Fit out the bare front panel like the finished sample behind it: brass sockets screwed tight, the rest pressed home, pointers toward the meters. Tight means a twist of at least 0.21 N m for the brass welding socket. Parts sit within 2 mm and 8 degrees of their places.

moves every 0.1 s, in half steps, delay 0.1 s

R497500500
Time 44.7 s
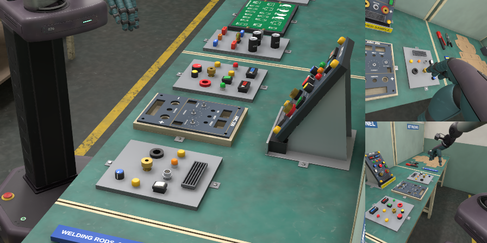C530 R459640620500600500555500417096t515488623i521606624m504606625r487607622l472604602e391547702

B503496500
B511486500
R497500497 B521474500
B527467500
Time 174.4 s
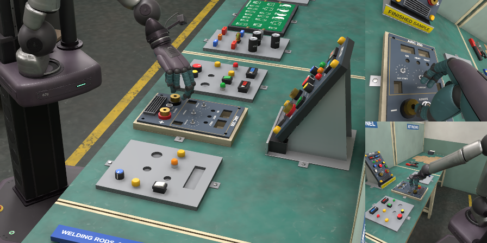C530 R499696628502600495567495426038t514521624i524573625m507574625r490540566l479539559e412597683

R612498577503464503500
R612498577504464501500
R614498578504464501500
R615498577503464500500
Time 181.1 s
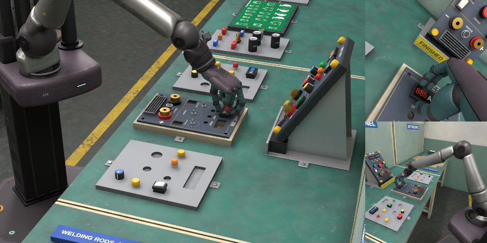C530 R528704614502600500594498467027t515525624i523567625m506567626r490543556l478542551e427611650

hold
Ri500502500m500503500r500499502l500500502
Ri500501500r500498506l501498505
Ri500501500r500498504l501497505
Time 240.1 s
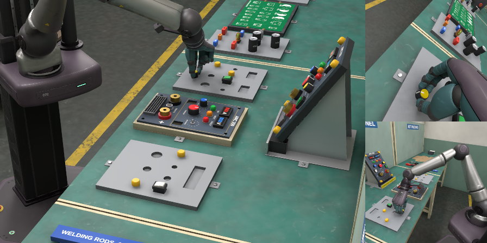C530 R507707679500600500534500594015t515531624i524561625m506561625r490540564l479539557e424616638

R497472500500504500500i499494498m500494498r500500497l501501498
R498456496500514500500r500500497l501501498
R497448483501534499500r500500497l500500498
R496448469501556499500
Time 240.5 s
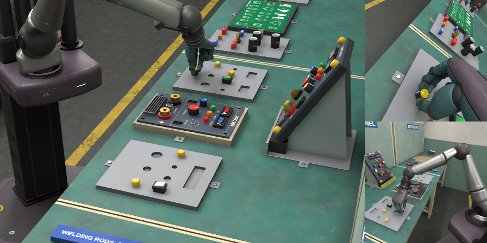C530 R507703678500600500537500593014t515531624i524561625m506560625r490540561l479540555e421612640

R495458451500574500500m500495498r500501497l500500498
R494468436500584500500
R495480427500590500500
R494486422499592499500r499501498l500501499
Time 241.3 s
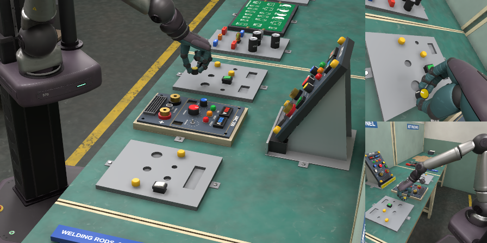C530 R507696660499600500594501534015t515531624i524561625m506560625r490542556l478541552e406600656

R493498421499592499500
R493496421499592499500
R494494420499592499500
R495494421499592499500
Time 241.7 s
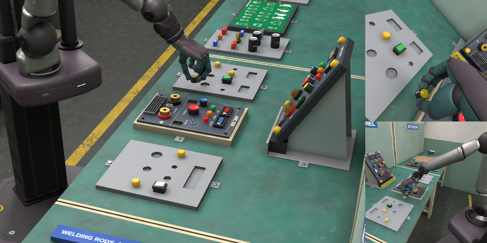C530 R506696647499600500599501484015t515531624i524561625m506560625r490543556l478542551e406597668

R495494421499592499500
R494496420497594500500
R495496418497594500500
R495496418497594500500
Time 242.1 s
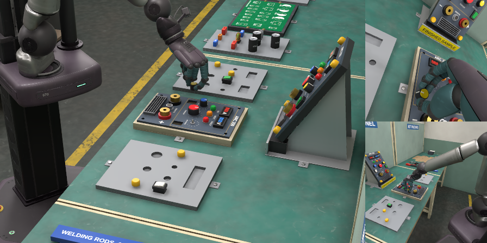C530 R505696633500600502574501433015t515531624i524561625m506560625r490543556l478542551e414598679

R495496418497594500500
R494496420496594502500
R494498420496594502500e588544523
R495498421497592500500e592552513
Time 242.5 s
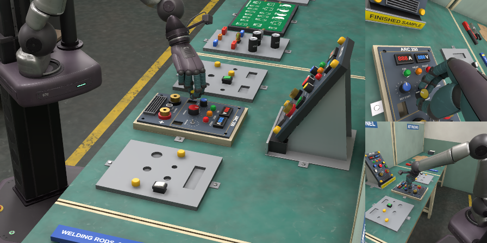C530 R505695620500600501532501405015t515531624i524561625m506560625r490543556l478542551e426603683

R494498422497592500500
R495498424499590501500
R493504432499582501500
R494510445500568500500
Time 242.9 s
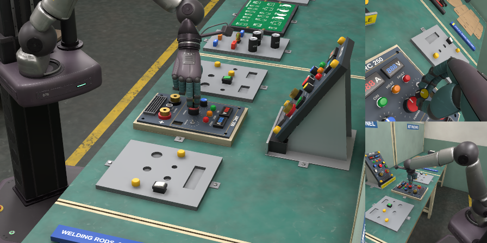C530 R504695607500600500482500402015t515531624i524561625m506560625r490543556l478542551e441612682

R495518465500546500500
R497522480500528500500
R496518493
hold
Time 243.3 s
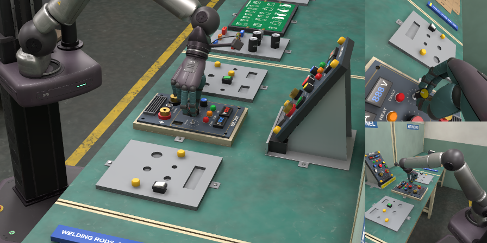C530 R504698601500600500457500410015t515531624i524561625m506560625r490543556l478542551e447618680

R497504500
hold
hold
hold
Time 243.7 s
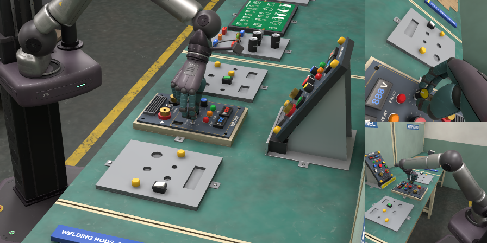C530 R504699601500600500456500410015t515531624i524561625m506560625r490543556l478542551e448619679

R499500501503502497500
R497502500507504496500t502508498i499496499m500497499
R497502500t502507498
R497504500
R499506501501502499500t500506498i499496499r500500501l500500501
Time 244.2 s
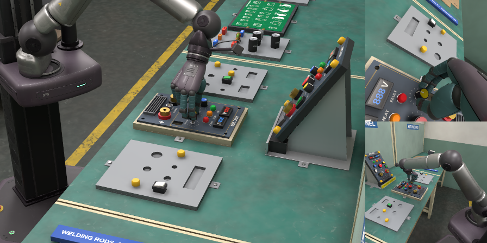C530 R504700601501600503455503411015t516531624i524561625m506561625r490543556l478542551e448619678

R499508501m500498499r500499501
R497510500t500506499r500499501
R497510500i500497499r500499501l501499501
Rt500505499
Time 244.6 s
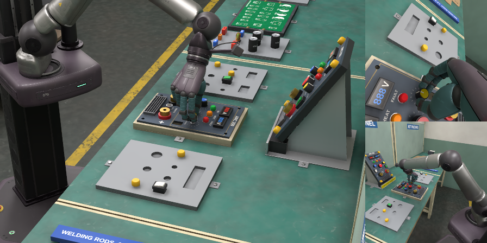C530 R504701601502600503454504411016t516530624i523561625m506561625r490542557l478542552e448619678

Rr500500501
hold
Rl500500501
hold
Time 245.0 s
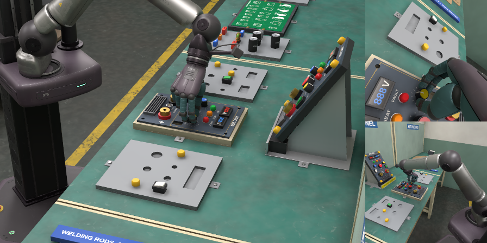C530 R504702601502600503454504411016t515530624i524561625m506561625r490542558l478541553e448619678

hold
R497502500
R497506500500502500500
hold
R499504501t501504499i499498500m500499500
Rt500501500i500499500
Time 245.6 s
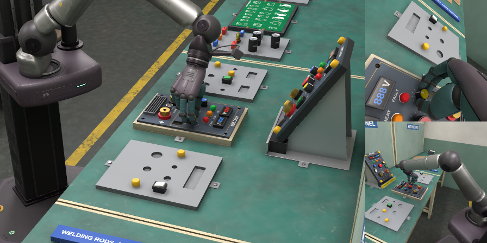C530 R504703601502600503453504412016t515530624i524561625m506561625r490542558l478541553e449620678

R499502501t500499500i500501500m500501500
Rt500497500i500503500m500503500
Rt500495500i500505500m500505500
R497500500
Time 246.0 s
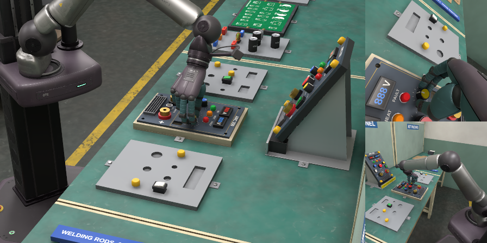C530 R504703601501600503453504412022t515527624i524564625m506564625r490542558l478541553e449620678

Rt500498500i500504500m500504500r500500502l500500501
Rr500499505l501498503
Rm500502500
Rr500499504l501499503
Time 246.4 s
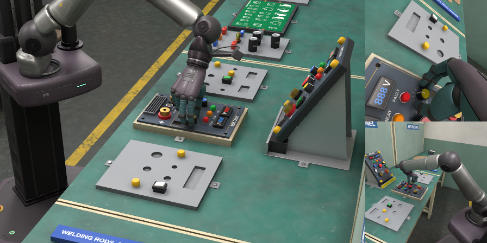C530 R504704601501600503453504412028t515525624i524568625m506568625r490541562l479539556e449620678

Rr500499503
R497496500r500500502l500500502
R497492500r500500502l500500502
R499484501r500500501
R496474499t500499500i500502500m500502500l500500501
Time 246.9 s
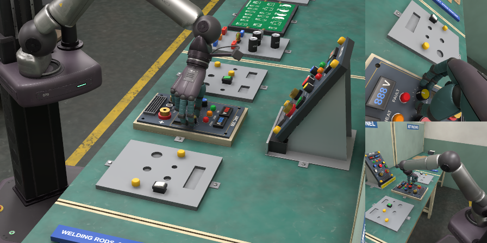C530 R504703601501600503453504412028t515525624i524568625m506568625r490541566l479539559e449620678

R491464483500498500500
R485458461
R476466424500496500500
R466478393497494500500
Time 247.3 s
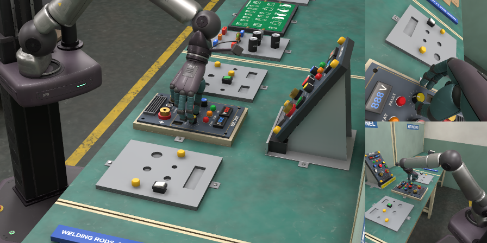C530 R503698598501600503454504411030t515524624i524570625m506570625r490541566l478539559e447618675

R462490372497492500500
R456496364497490500500
R456496358497490500500
R454498357497492500500
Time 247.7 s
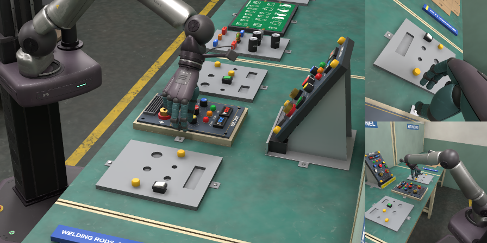C530 R498696581501600503457503410031t515524624i524570625m506570625r490541566l478539559e447620667

R454498357497492500500
R454498357497492500500
R456498358497492500500
R456500361497492500500
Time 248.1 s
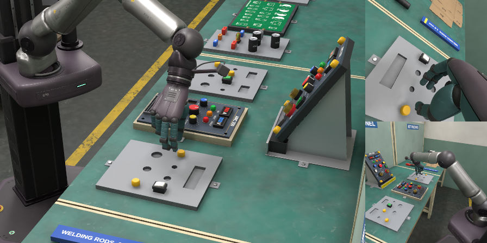C530 R491696555500600502462502408031t515524624i524570625m506570625r490541566l478539559e447627649

R460506376497492500500
R465514398497492500500
R474522428
R482524455
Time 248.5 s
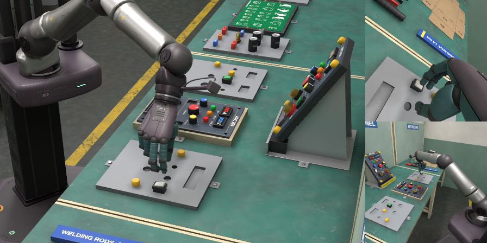C530 R485698535500600501466501406031t515524624i524570625m506570625r490541566l478539559e444635636

R491518478
hold
R497504497
hold
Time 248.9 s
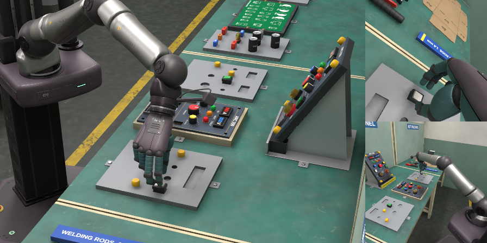C530 R484700531500600500467500406031t515524624i524570625m506570625r490541566l478539559e444638634

hold
hold
R497512503500498500500
R496524502t500501500i500499500m500499500
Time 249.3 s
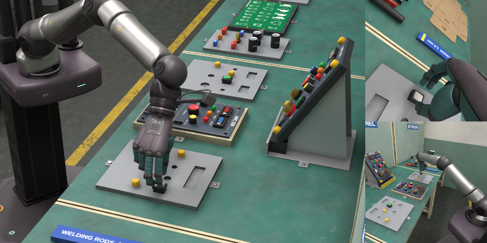C530 R484701531500600500467500406031t515524624i524570625m506570625r490541566l478539559e444638634

R496532502t501505499i500497499m500497499r500500499
R496530502t500505500i500495500m500495500r500499500
R497522500i500495500m500495500
R497512500t500502500m500496500r500500501
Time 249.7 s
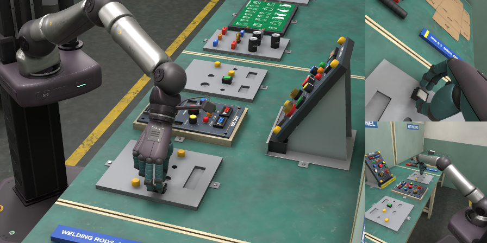C530 R483706531500600500467500405022t515529624i524565625m506566625r490540566l478539559e445639634

R497506500t500503500i500495500m500495500
Rt500499500i500495500m500495500
R497504503t501500500i500499500m499500500
Rt501506499i499499499m500499499r500500499
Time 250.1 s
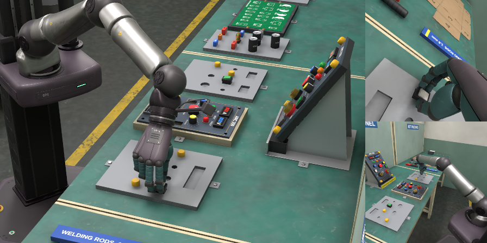C530 R483707531500600500467500405019t515527624i524562626m506562626r490540566l478539559e445639634

Rt501512497i499498498m500498498r500500497l501500498
R497498500t501512497i499496499m500496498
R497494500r500500497l501501497
R497486500i499494499m500495499r500500497
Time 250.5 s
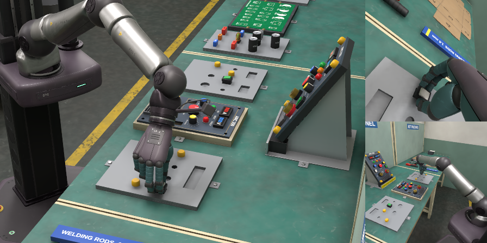C530 R483707531500600500467500405018t515530624i524563625m506563625r490540564l479539557e445639634

R497466503m500495498r500500497l501500498
R500446511t500510497r500500497l500500498
R507432539
R513432573r500500497l500500498
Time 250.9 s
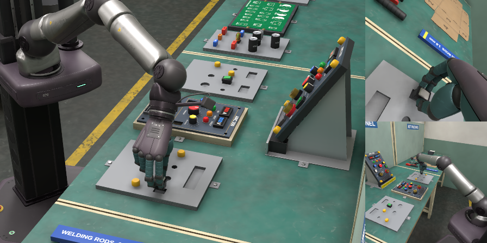C530 R484701533500600500467500405018t515530624i523563625m506563625r491540560l479540554e444636636

R519446607
R524464631r499501498l500501498
R527482642
R527492648
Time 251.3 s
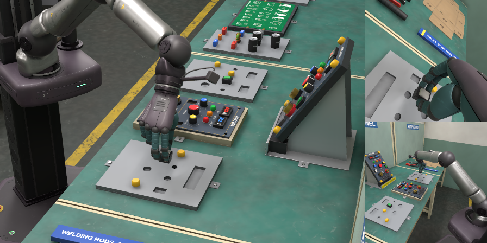C530 R487694549500600500468500405018t515530624i523563625m506563625r490541558l479540552e444627646

R526496649r500501499l500501499
R527498651
R528498651
R528498651r500501499
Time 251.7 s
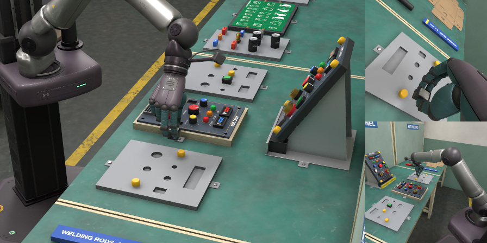C530 R493693575500600500468500405018t515530624i523563625m506563625r490542557l478541551e443616667

R528498651
R529498649
R529500649
R529500649
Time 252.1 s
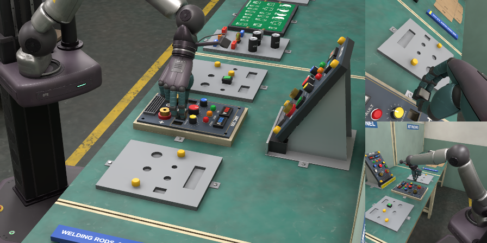C530 R498693599500600500467500405018t515530624i523563625m506563625r490542556l478541551e440612681

R528500651
R526502647
R524514628
R518526603
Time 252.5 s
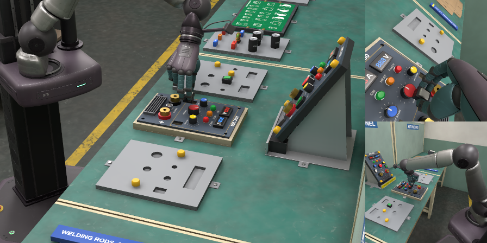C530 R502694622500600500467500405018t515530624i523563625m506563625r490542556l478541551e437610691

R511536566
R505536535
R500526514
hold
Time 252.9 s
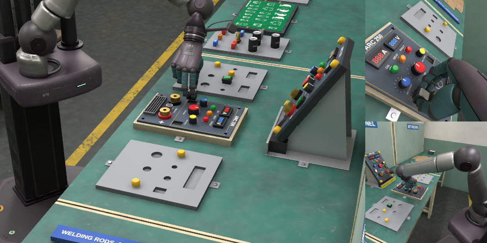C530 R504700630500600500467500405018t515530624i523563625m506563625r490542556l478541551e438611694

hold
hold
hold
R497500500497502497500
R497502500494504497500
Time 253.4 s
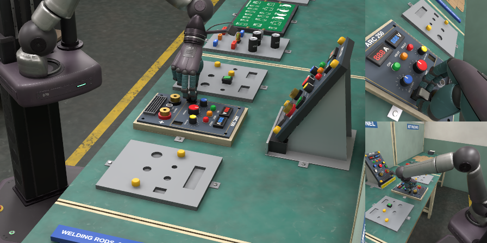C530 R504700631500600500467500405018t515530624i523563625m506563625r490542556l478541551e438611694

R499504501
R499506501496502499500
R497506500
R497508500
